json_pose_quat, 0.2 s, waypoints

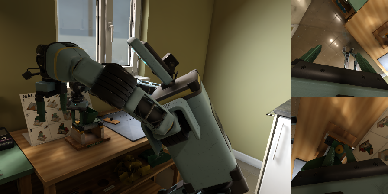R 628 -14 141, 0 0 -100, 99 17 0, 32. L 506 351 338, 0 0 -100, 0 -100 0, 110. Base. Camera 32 978 627, 20 -94 -28, -97 -23 7
{"right": {"position": [0.628, -0.014, 0.141], "rotation": [0.000, -0.644, -0.765, -0.001], "gripper": 0.032}, "left": {"position": [0.506, 0.351, 0.338], "rotation": [0.000, -1.000, 0.000, 0.000], "gripper": 0.110}, "base": [0.000, 0.000, 0.000]}

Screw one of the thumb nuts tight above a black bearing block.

{"right": {"position": [0.628, -0.014, 0.140], "rotation": [0.000, -0.451, -0.892, -0.001]}}
